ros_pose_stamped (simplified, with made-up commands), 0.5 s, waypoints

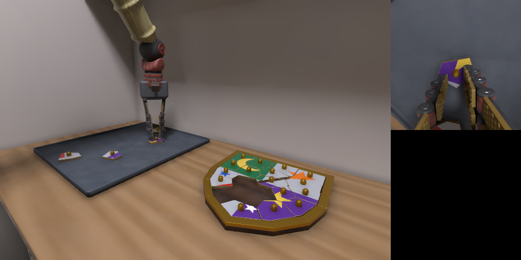R 716 -55 46, -1 0 -100, -65 76 0, 24. Base. Camera 127 -460 265, 88 37 -29, 39 -92 1
pose: {position: {x: 0.7160, y: -0.0554, z: 0.0462}, orientation: {x: 0.345, y: -0.939, z: 0.000, w: 0.003}}
gripper: {position: 0.0237}
base: {forward: 0.0000, left: 0.0000, turn_left: 0.000}

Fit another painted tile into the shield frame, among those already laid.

pose: {position: {x: 0.7160, y: -0.0557, z: 0.0353}, orientation: {x: 0.345, y: -0.939, z: 0.001, w: 0.004}}
gripper: {position: 0.0000}
base: {forward: 0.0003, left: 0.0007, turn_left: 0.000}
